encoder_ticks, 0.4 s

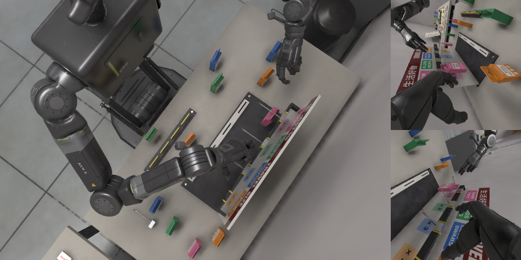R joints 50 28 -47 110 50 -73 -43, 503 -49 300, 61 -9 -79, 2 100 -10, 96, tips 15 -12 123, 23 105 124, 6 105 126, -10 41 66, -21 39 59. L joints 48 76 -68 98 121 -32 -111, 478 341 202, 64 0 -77, 1 100 0, 70, tips 15 -4 124, 24 -89 125, 7 -89 125, -10 -40 66, -21 -39 59. Torso joints 393. Base. Camera 408 -158 1302, -8 11 -99, 81 59 0
2619,2366,1516,3303,2613,1214,1553,96,15,-12,123,23,105,124,6,105,126,-10,41,66,-21,39,59,2599,2908,1276,3163,3425,1684,784,70,15,-4,124,24,-89,125,7,-89,125,-10,-40,66,-21,-39,59,393,0,0,2048

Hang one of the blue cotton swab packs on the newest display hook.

2610,2395,1528,3317,2628,1223,1539,95,15,-3,124,23,102,125,6,102,125,-10,41,65,-21,39,59,2599,2908,1275,3164,3424,1685,786,70,15,-4,124,24,-89,125,7,-89,125,-10,-40,66,-21,-39,59,393,0,0,2048
